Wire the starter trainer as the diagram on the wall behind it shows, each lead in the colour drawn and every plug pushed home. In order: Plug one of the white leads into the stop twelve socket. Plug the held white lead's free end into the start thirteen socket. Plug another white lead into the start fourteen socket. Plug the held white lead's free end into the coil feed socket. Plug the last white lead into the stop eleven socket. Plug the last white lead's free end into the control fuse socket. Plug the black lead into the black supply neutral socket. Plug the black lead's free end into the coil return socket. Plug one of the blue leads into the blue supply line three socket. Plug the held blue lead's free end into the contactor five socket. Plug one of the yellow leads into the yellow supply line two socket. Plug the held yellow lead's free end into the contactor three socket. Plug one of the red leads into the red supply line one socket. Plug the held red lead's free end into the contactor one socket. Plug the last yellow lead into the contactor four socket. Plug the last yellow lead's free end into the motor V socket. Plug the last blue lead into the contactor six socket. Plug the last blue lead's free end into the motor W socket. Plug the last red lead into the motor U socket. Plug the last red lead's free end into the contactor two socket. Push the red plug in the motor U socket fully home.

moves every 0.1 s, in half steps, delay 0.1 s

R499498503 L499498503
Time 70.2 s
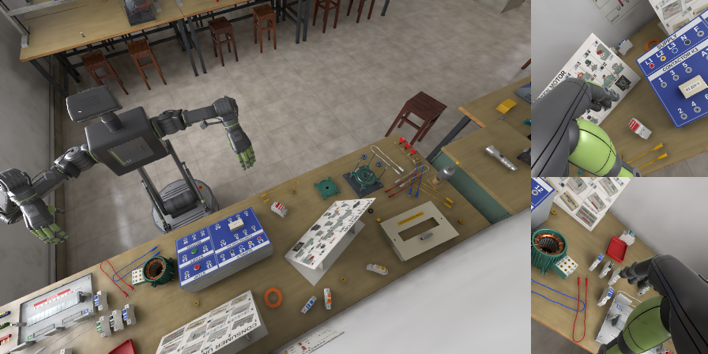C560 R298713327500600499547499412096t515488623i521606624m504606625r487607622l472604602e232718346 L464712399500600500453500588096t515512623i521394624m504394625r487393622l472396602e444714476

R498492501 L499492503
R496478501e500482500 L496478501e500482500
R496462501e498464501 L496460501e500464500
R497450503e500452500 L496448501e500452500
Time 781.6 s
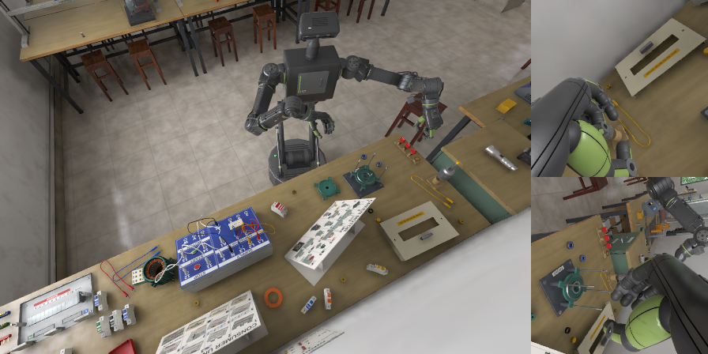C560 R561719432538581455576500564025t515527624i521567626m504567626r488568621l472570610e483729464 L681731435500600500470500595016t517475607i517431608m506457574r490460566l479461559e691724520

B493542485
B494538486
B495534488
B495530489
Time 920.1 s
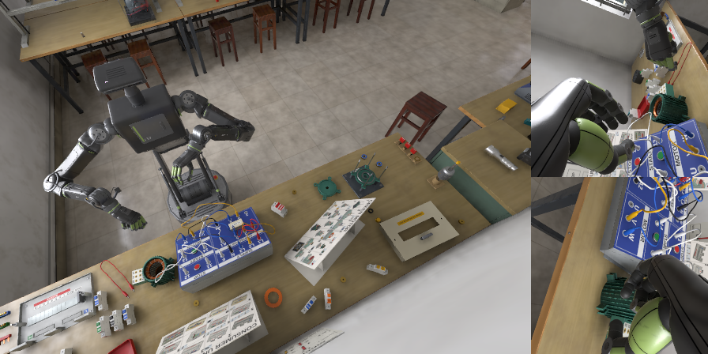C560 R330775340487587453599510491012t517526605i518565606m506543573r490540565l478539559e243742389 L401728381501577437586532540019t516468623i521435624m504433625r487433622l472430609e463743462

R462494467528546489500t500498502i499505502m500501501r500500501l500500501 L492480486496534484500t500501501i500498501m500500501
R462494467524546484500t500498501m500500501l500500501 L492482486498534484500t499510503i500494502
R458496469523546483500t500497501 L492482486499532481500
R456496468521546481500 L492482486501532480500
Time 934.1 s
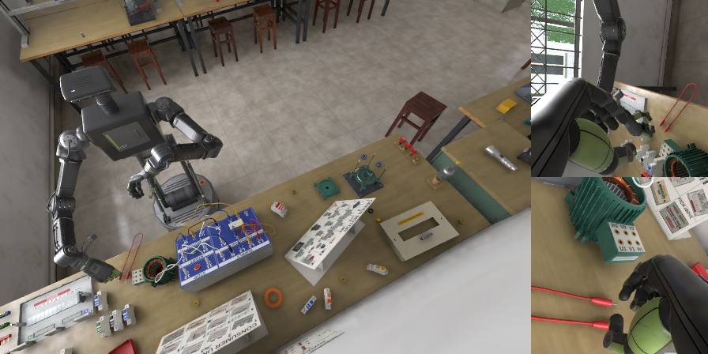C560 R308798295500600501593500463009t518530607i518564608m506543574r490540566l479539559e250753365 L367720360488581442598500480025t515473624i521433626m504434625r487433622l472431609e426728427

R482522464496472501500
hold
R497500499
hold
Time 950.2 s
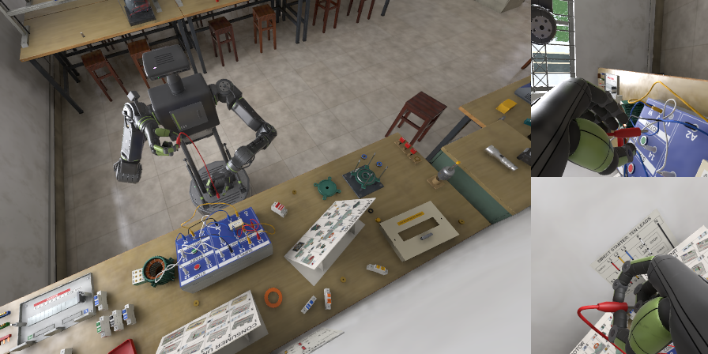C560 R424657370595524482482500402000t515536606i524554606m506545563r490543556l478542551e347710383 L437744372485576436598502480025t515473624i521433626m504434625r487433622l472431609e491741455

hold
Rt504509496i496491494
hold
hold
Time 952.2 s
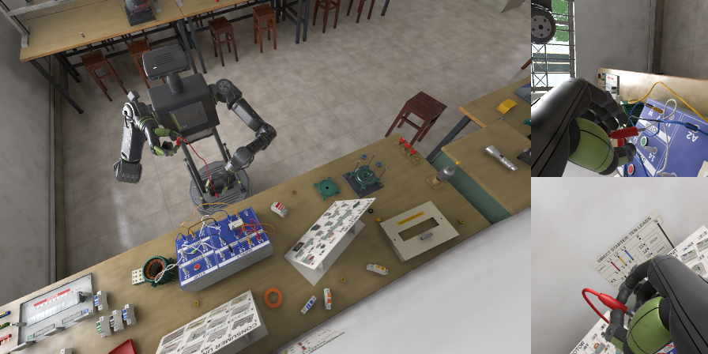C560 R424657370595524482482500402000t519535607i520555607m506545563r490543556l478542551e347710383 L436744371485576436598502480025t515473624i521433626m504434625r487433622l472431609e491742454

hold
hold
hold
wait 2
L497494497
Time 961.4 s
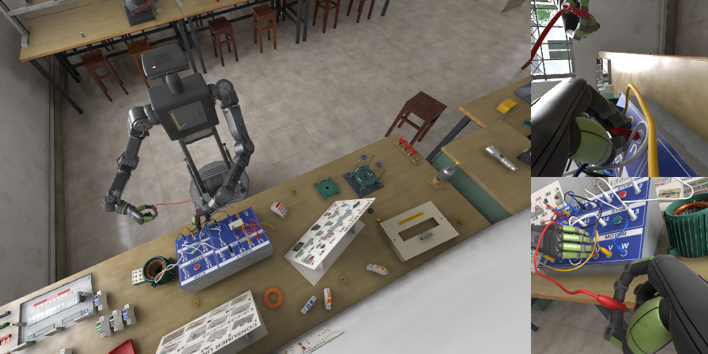C560 R349786369577551538546497411000t520535606i524555607m506545563r490543556l478542551e294777445 L407790347484567427599509486000t511460623i522444627m504447626r487453622l472451609e461760447

L512516491
L512516491
L509518495501498497500
L504516500
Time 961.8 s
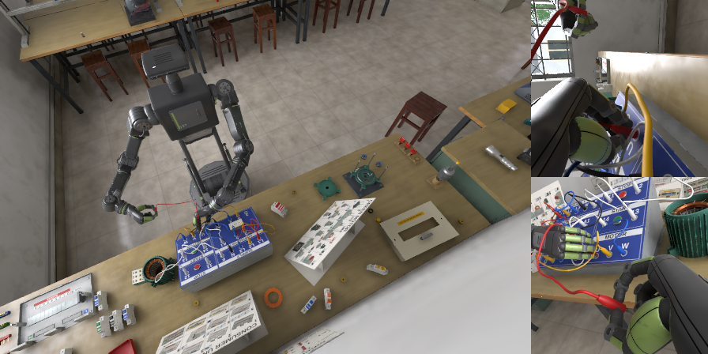C560 R349786369577551538546497411000t520535606i524555607m506545563r490543556l478542551e294777445 L408791346484567428599509486000t510458622i523442628m504447626r487453622l472451609e460760447

L504516499
L506512498
L501502502
L496492506
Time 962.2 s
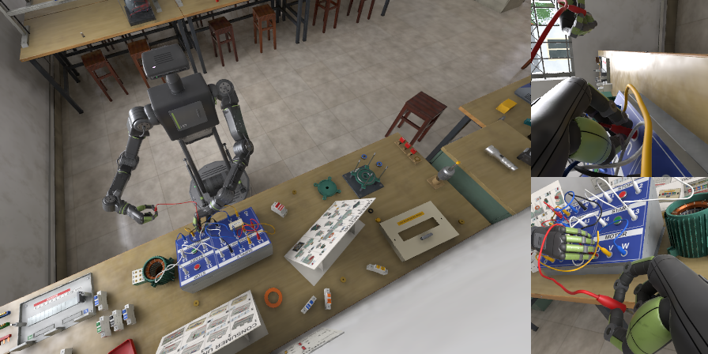C560 R349786369577551538546497411000t520535606i524555607m506545563r490543556l478542551e294777444 L408791346484567427599509487000t510458622i523443628m503447625r487453622l472451609e461760447

L497492508
Lt507485495i497518494
Lt506487496i497517494m501504498
Lt506485494i496518493m501505497
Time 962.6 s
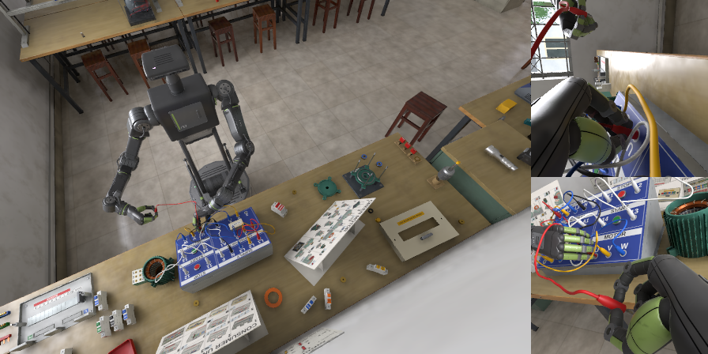C560 R349786369577551538546497411000t520535606i524555607m506545563r490543556l478542551e294777445 L407791347485567428599508487000t510459623i524444627m504448625r487453622l472451609e461760447

L500494504t507481493i496519493m501505497
Lt507480492m500506497
hold
Li493517493
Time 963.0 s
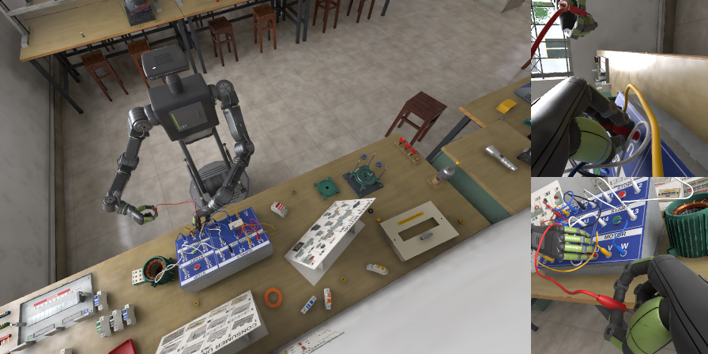C560 R349786369577551538546497411000t520535606i524555607m506545563r490543556l478542551e294777445 L407791347485567428599508487000t510459623i527447627m504449625r487453622l472451609e461760447

hold
hold
hold
Lt507486496i501518494m501504499
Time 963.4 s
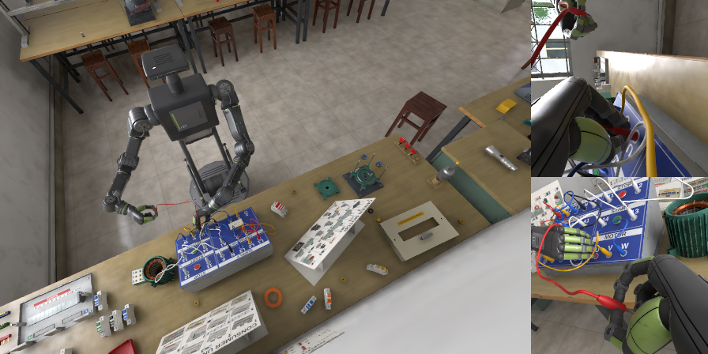C560 R349786369577551538546497411000t520535606i524555607m506545563r490543556l478542551e294777445 L407791347485568428599508487000t509459623i519442627m503450625r487453622l472451609e461760447

hold
Lt506485495
Lm501503498
hold
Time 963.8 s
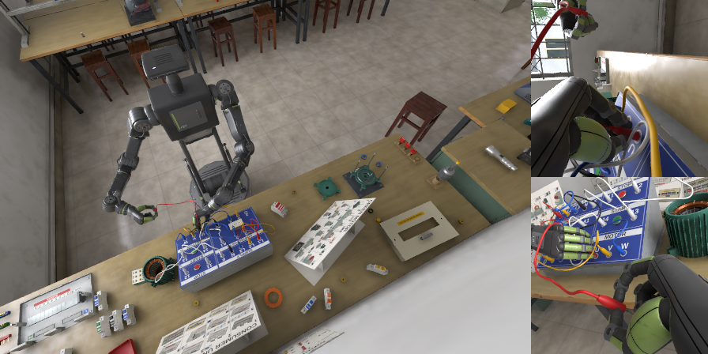C560 R349786369577551538546497411000t520535606i524555607m506545563r490543556l478542551e294777445 L407790347485567428599508487000t511460624i523444627m503450625r487453622l472451609e461760447

Lt506487495i497515495m501501498r500498500l500499500
Lt505497499i498505498m500494500r500491501l499495500
Lt504509500i500494498m500487500r499485501l499485501
Lt504512500i500490498r500482501l500483500
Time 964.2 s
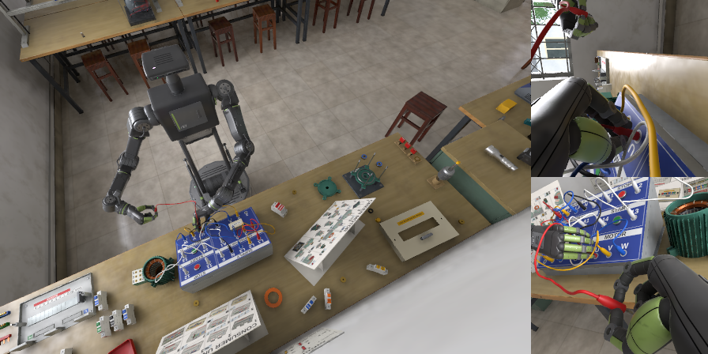C560 R349786369577551538546497411000t520535606i524555607m506545563r490543556l478542551e294777445 L407790347485567428599508487002t511462624i522444627m504447625r487448622l472448609e461760447

Lt505512500i500488497m500488500r501489499
Li499491499m500493500r501494499l501493499
Lt500502500i499497500m500496500
Ll500498500
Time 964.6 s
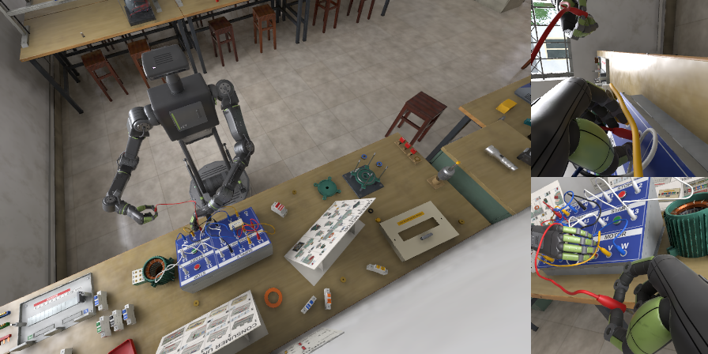C560 R349786369577551538546497411000t520535606i524555607m506545563r490543556l478542551e294777445 L407790347485567428599508487027t516474624i521432625m504433625r488434621l472432609e461760447

L501490508
L500476522i500501500
L499464530
L498454533
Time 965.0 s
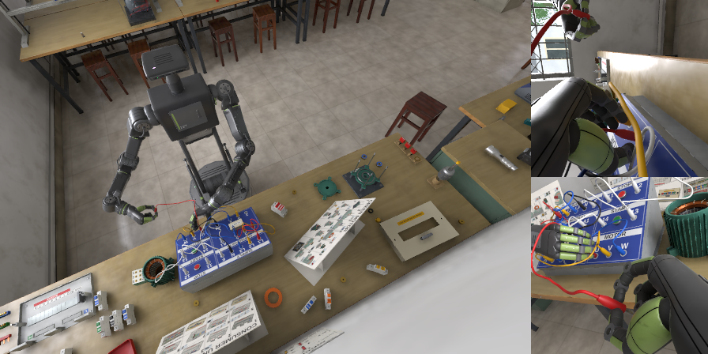C560 R349786369577551538546497411000t520535606i524555607m506545563r490543556l478542551e294777445 L407788349485567428599508487025t515473624i521433625m504433625r488433622l472431609e465761449

L494446534
L491442538
R516488509508496505500 L488438541e529486502
R546472521523490517500 L484434547
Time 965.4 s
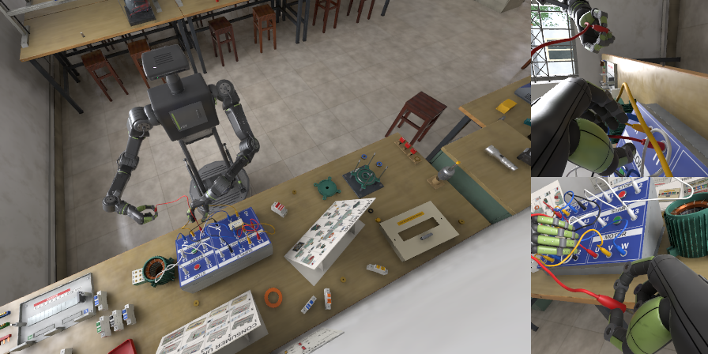C560 R349786369577551539546498411000t520535606i524555607m506545563r490543556l478542551e294777444 L405776356486567427599508488025t515473624i521433625m504433625r488433621l472431609e471759451

R571460531535488525500 L482438554
R581456533538490526500 L481442558501502502500
R584458535534492523500 L487450563
R584458536529496521500e519482442 L500458566503500503500
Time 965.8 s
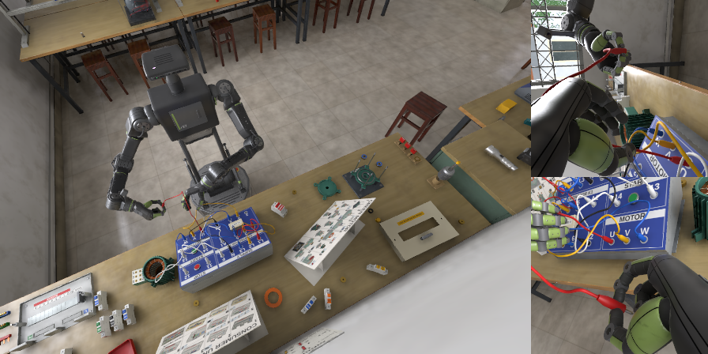C560 R364778376564551557550527418000t520535606i524555607m506545563r490543556l478542551e291770432 L401764367485567427599508487025t515473624i521433625m504433625r488433622l472431609e476758453

R587460538523502517500 L512466572
R590460539518508513500 L526470576503498503500
R590464541512512508500 L537476574504498505500
R592466540503514503500 L540476572
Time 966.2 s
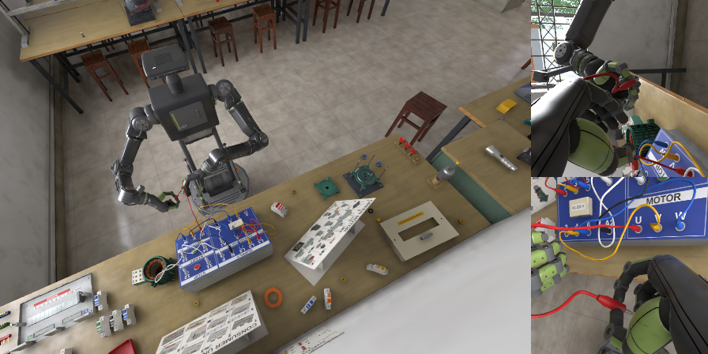C560 R382770383560549563544546423000t520535606i524555607m506545563r490543556l478542551e298769423 L405757382485568428599511489025t515473624i521433625m504433625r488433621l472431609e484759461

R591470538497518497500 L544476571504500505500
R591474536490522491500e553532499 L546476570504498505500
R593478536486526486500e561542513 L549476567504498505500
R595480537482528481500e568548526 L553474566504498505500
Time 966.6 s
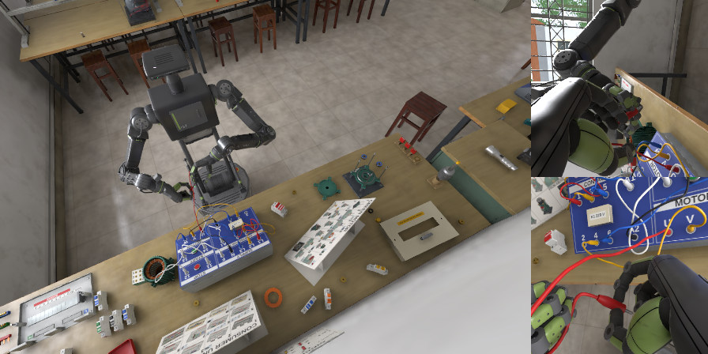C560 R402764390570549552534541415000t520536606i524555607m506545563r490543556l478542551e309775422 L414752397483569430599514491025t515473624i521433625m504433625r488433622l472431609e494758472

R595484537480528475500t499511495i497491495e571554546 L556474562504498505500
R594488535480528469500e577560569 L557474560504498505500
R593492531480530465500 L560474556504498505500
R594498528481530462500e575548598 L560474552504498505500
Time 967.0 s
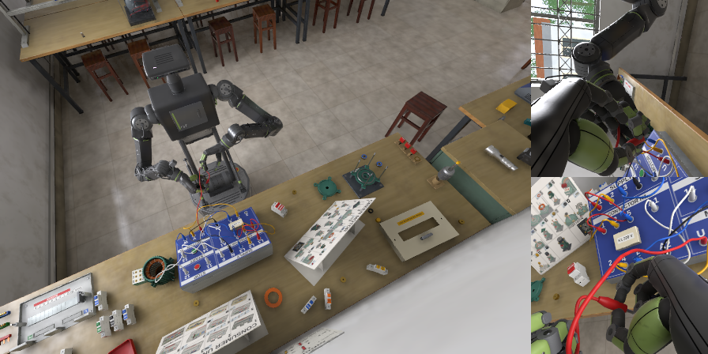C560 R423761397587539529521523405000t517536606i521556608m506545563r490543556l478542551e325787435 L426747411482570431598518493025t515473624i521433625m504433625r488433622l472431609e504754487

R573500524486522469500e549528573 L547478540
R535500513e520512535 L522488517
R504502500499504496500e504502511 L503496501
Re499500503
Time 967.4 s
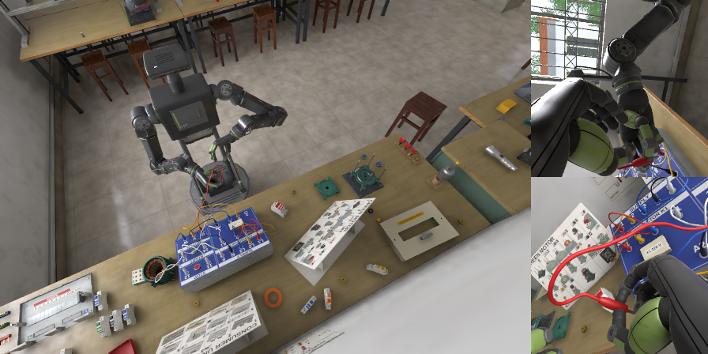C560 R436760400596525515512512402000t517536606i520556608m506545563r490543556l478542551e332791445 L435743418481571432598520494025t515473624i521433625m504433625r488433621l472431609e508751495

hold
hold
hold
hold
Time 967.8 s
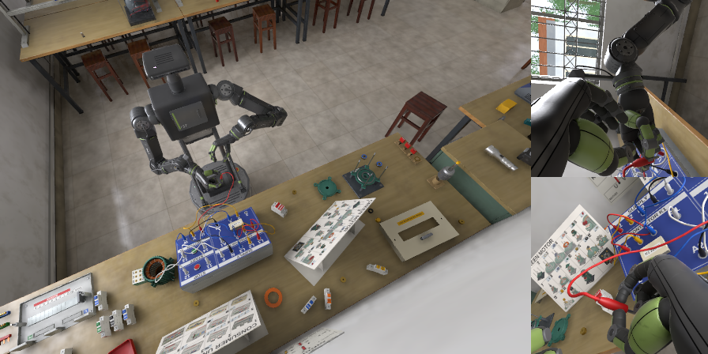C560 R436760400596525514511513401000t517536606i520556608m506545563r490543556l478542551e332791445 L434743417481571432598520494025t515473624i521433625m504433625r488433622l472431609e508751495

R496498501 L497500499
hold
hold
hold
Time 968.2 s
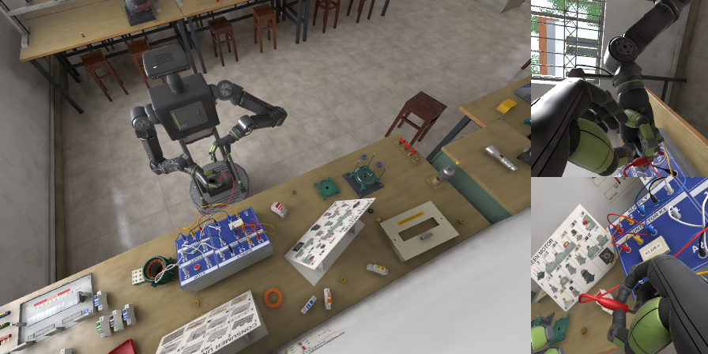C560 R436760400596525514511513401000t517536606i520556608m506545563r490543556l478542551e332791445 L434744417481571432598520494025t515473624i521433625m504433625r488433621l472431609e508751495

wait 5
R496498501
hold
hold
R498498501
hold
L498500501
L503512484495498504500
L509526467490496508500
L510532458490498508500
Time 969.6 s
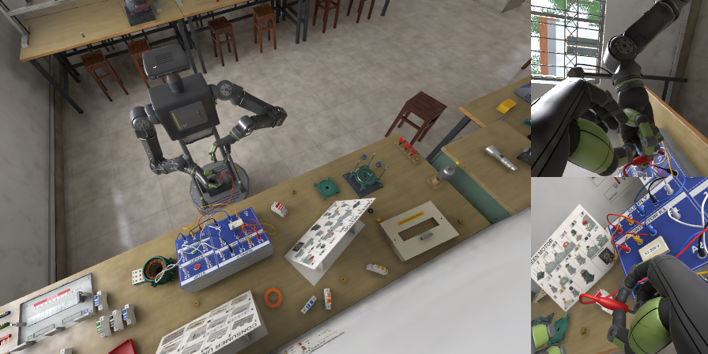C560 R436760400596525514511513401000t517536606i520556608m506545563r490543556l478542551e332791445 L435746415480569430597522494025t515473624i521433625m504433625r488433622l472431609e506754496

L508530459491498505500
L503524463
L500518466498498501500
L497510469
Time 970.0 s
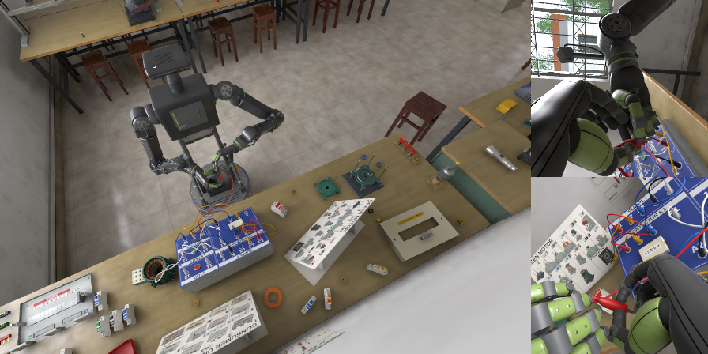C560 R436760400596525514511513401000t517536606i520556608m506545563r490543556l478542551e332791445 L437751407478565427597525494025t515473624i521433625m504433625r488433622l472431609e504758496

L496506472
L497500482
hold
hold
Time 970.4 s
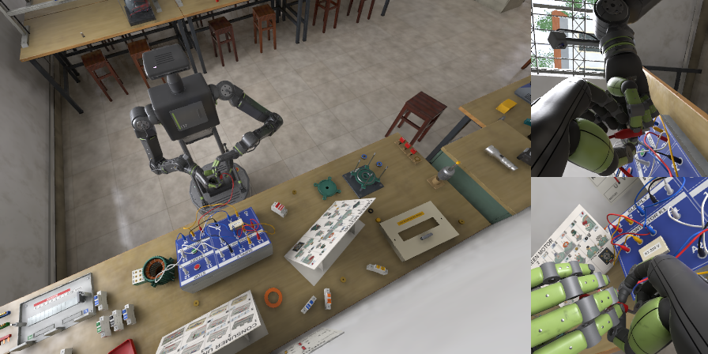C560 R436760400596525514511513401000t517536606i520556608m506545563r490543556l478542551e332791445 L437753400479565427597525494025t515473624i521433625m504433625r488433622l472431609e502759491

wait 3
L496498501
hold
L496498501
hold
hold
L497500499
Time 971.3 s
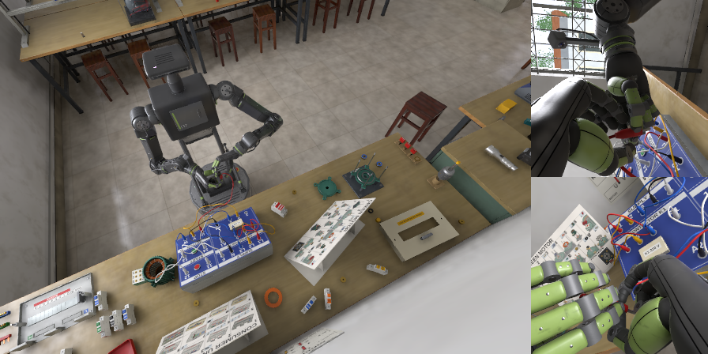C560 R436760400596525514511513401000t517536606i520556608m506545563r490543556l478542551e332791445 L437753401479565427597525494025t515473624i521433625m504433625r488433621l472431609e502759491

L497500497t500496500i500504500m500505500r500505500l500505500
hold
Li500504500m500505500r500505500l500505500
Lt500497500i500504500m500505500r500505500l500505500
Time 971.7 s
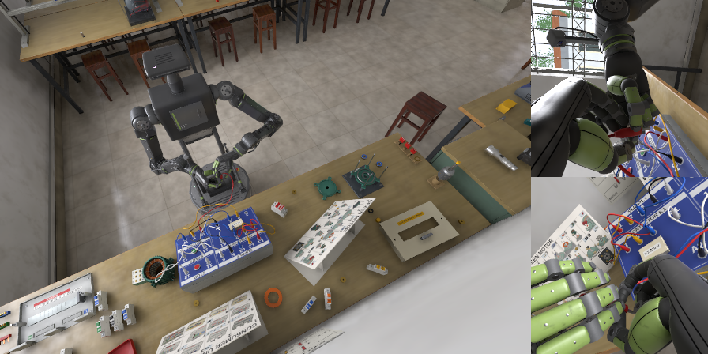C560 R436760400596525514511513401000t517536606i520556608m506545563r490543556l478542551e332791445 L436754400479565427597525494017t515470624i521437625m504438625r488438622l472436609e501759490

Li500504500m500505500r500505500l500505500
Lt500497500i500504500m500505500r500505500l500506500
Lt500497500i500504500m500505500r500505500l500506500
Lt500497500i500503500m500505500r500505500l500506500
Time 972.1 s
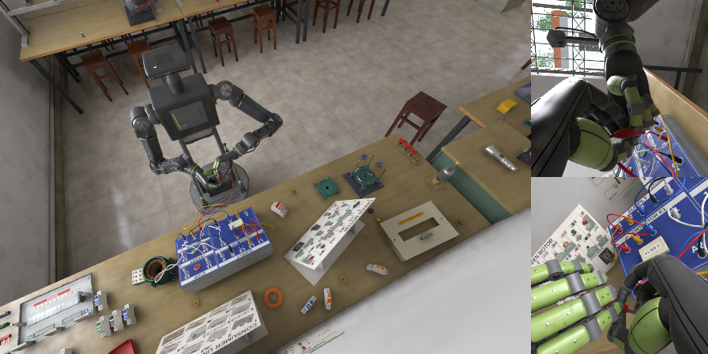C560 R436760400596525514511513401000t517536606i520556608m506545563r490543556l478542551e332791445 L436753400479565427597525494009t515467624i521441625m504444625r488444622l472442609e501759490

Lt500497500i500499500m500505500r500505500l500506500
Lt500498501m500504500l500503500
Lt501494498i500505498m500501499r500503500
Lt501488496i499509498m500502498
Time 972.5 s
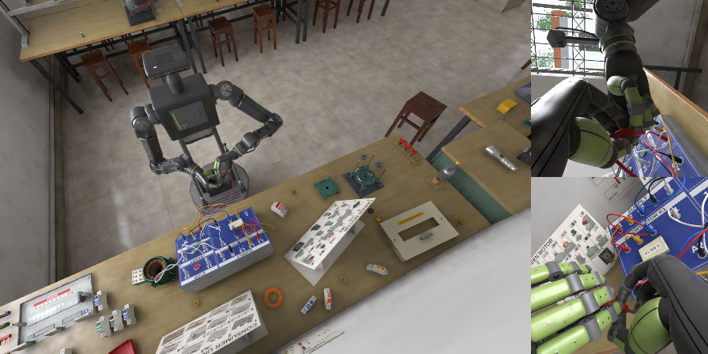C560 R436760400596525514511513401000t517536606i520556608m506545563r490543556l478542551e332791445 L436753400479565427597525494006t515465625i521441625m504448626r488449622l472447609e501759491

Lt501492497i500507499m500500499
Lt501492497i499507498m500502499
Lt501490497i500509497
Lt501489496m501503498
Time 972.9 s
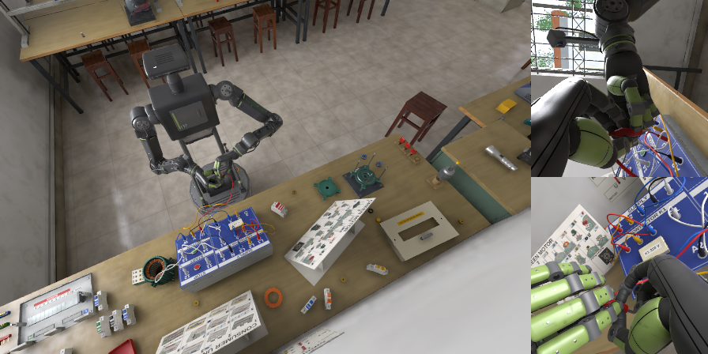C560 R436760400596525514511513401000t516536606i520556608m506545563r490543556l478542551e332791445 L436754400479565427597525494004t515463624i521442626m504448625r488450622l472447609e501759491

Lt501487496i499510497m501504499r500501500l500502500
Rt502508496i500491495
Rt501503499i500497499
Rt500499500i500501500
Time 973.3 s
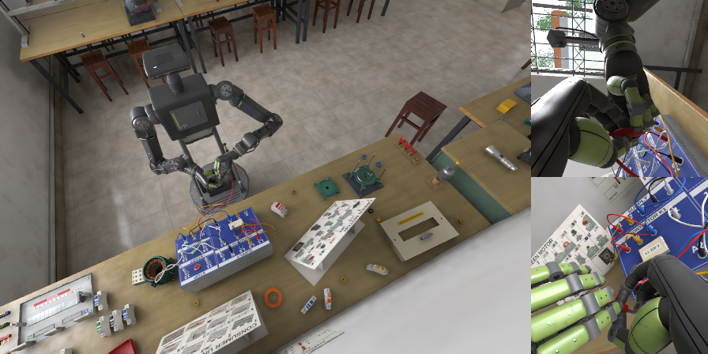C560 R436760400596525514511513401000t516536606i519556609m506545563r490543556l478542551e332791445 L436754400479565427597525494003t515463624i521442626m504448625r488451622l472449609e501759491

Rt500497500i500503500
Rt500495500i500505499
Rt501492500i499509499m500499505r500499502l501498502 Lt501486495i500511496m500504498r500501500l500501500
Rt501493502i498508499m500498507r500498506l500499503
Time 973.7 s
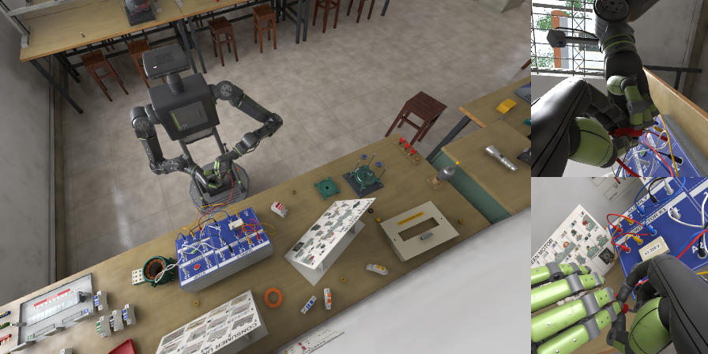C560 R436760400596525514511513401008t516531606i520562608m506544564r490543557l478542551e332791445 L436754400479565427597525494003t515463624i521442626m504448625r488451622l472449609e501759491

Rt501497500i498504499m500498507r500499504l501498506 L496498501
R496500501i499500500m500500506r500499503l500499504
R491506499m500501504r500500502
R484512497m500501503l500500502
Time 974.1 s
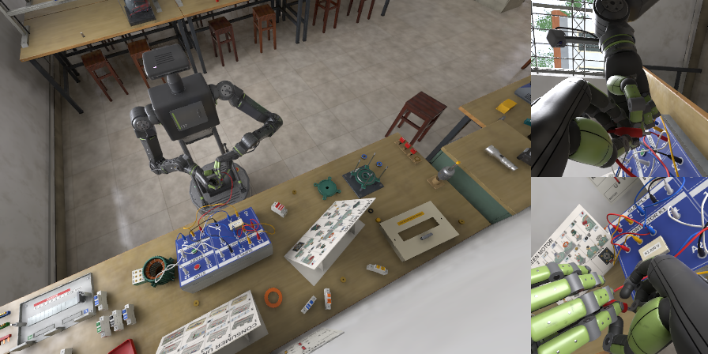C560 R435761399596525514511513401012t517528606i518566608m506543572r490541562l478540556e331791445 L436754400479565427597525494002t515462623i522442626m504449625r488452622l472450609e501759490

R473512495r500500502
R464508495m500500501r500500502
R452502492498498501500r500500502l500500502
R443498490497496503500i499500500r500500502 L504498499499502498500
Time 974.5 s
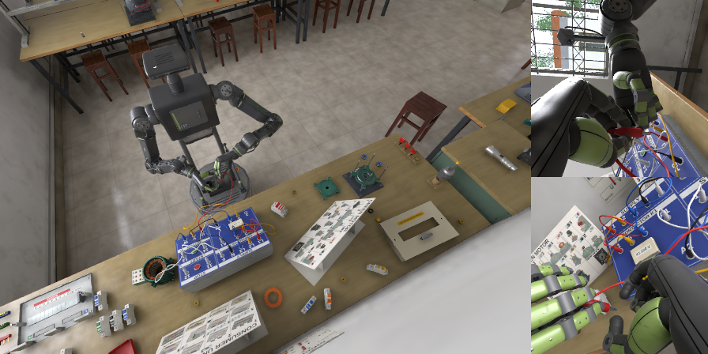C560 R428763398596525515512512401012t517528606i518566608m506543574r490541564l478540558e322789445 L436754400479565427597525494002t515462623i522442626m504449625r488452622l472450609e501759490

R437498487497492510500 L535502478496510489500
R436500484495486515500r500499501 L567506457492518479500
R440504478493480520500 L575520444491522476500
R444508476490474525500 L567538440493522475500
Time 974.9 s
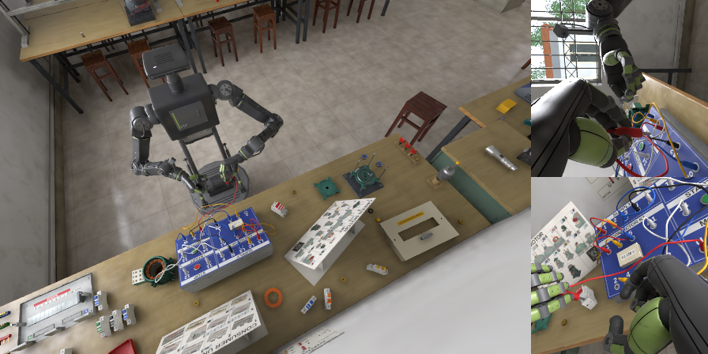C560 R416764395592533521518510402012t517528606i517566608m506543574r490540566l478539560e309784439 L446755394478564426598516484001t515462623i522442626m504449625r488452622l472450609e502757488

R447514477490472525500 L553558442493520475500
R447516477490470523500 L541572446493518477500
R449516479486468520500 L528578451495516481500t502486495i498512496
R452518480485466516500 L520578456494514483500t502487496i498511496
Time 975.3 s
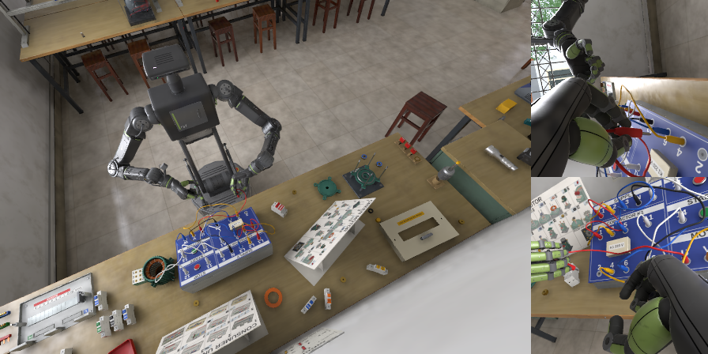C560 R403769390576553538540507409012t517528606i517566608m506543574r490540566l478540560e288761423 L457771380477565427595497468001t514462623i522442626m504449625r488452622l472450609e498756476

R454520479483464513500 L516570462495510487500t502486495i499512496
R459520481485466510500 L513558472496506491500t502488496
R475510490491478504500 L507534485
R492502501496492501500
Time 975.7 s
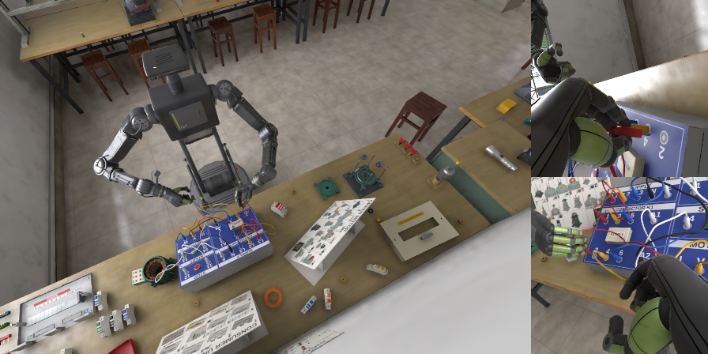C560 R394773386562562548560502420012t517528606i517566608m506543574r490540566l478540560e284752420 L459783374477564427592490462001t515462623i522442626m504449625r488452622l472450609e493758471

hold
hold
hold
hold
R503498501
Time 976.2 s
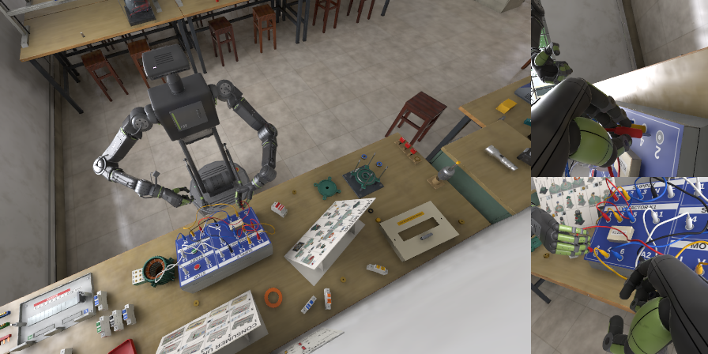C560 R394773387562562548560502420012t517528606i517566608m506543574r490540566l478540560e284752420 L459783374477564427592490463001t515462623i522442626m504449625r488452622l472450609e493758471

L503498501
hold
hold
hold
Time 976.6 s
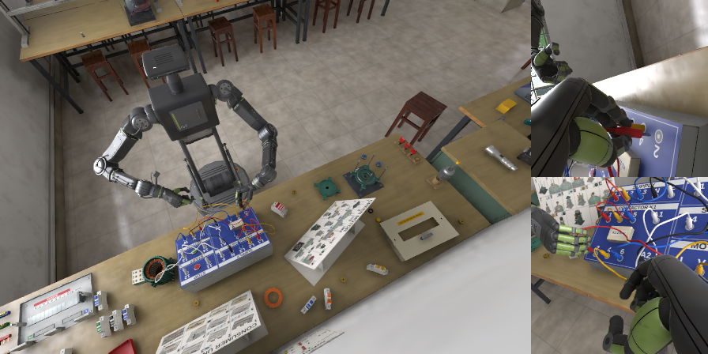C560 R395773387562562548560502420012t517528606i517566608m506543574r490540566l478540560e284752420 L460783374477564427592490463001t515462623i522442626m504449625r488452622l472450609e493758471

L503500503
L507506502501500502500
L509508501
L506508500501502502500
L504506499
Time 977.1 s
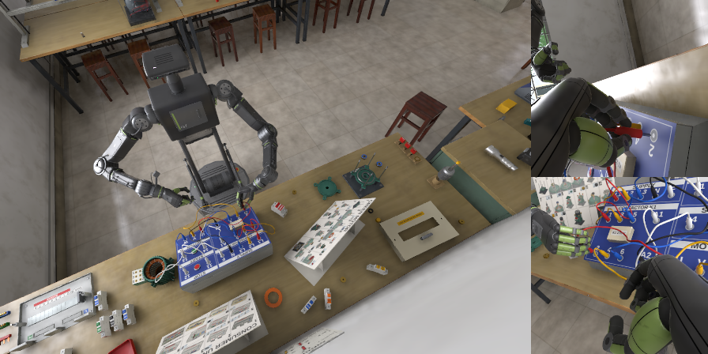C560 R395773387562562548560502420012t517528606i517566608m506543574r490540566l478540560e284752420 L461785374476564427592491462001t515462623i522442626m504449625r488452622l472450609e493758470

R501498502 L504506499
hold
hold
hold
